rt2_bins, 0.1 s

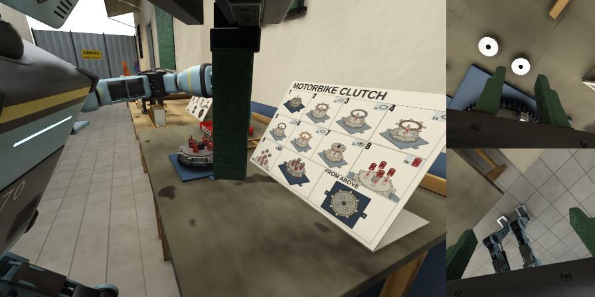R 398 -338 252, 0 0 -100, -35 -94 0, 110. L 577 313 58, -1 0 -100, 55 -84 0, 35. Base. Camera 389 -398 307, 21 91 -36, 98 -22 1

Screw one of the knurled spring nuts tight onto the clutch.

0 128 128 128 128 128 128 0 128 128 118 128 128 128 173 128 128 128
